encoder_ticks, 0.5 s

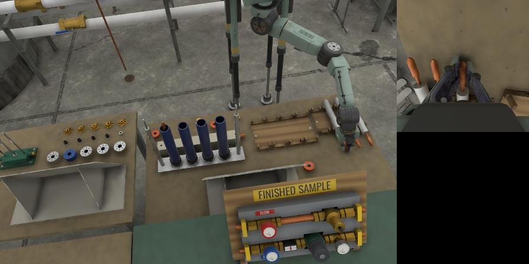R joints -52 79 87 64 -68 -90 -12, 831 257 705, 0 18 -98, -1 -98 -18, 12. Torso joints 619. Base. Camera 1603 -343 2007, -61 -5 -79, 10 99 -13
1457,2941,3036,2780,1272,1025,1909,12,619,0,0,2048

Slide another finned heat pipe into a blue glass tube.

1387,2944,3014,2900,1292,1044,1862,0,619,0,0,2048
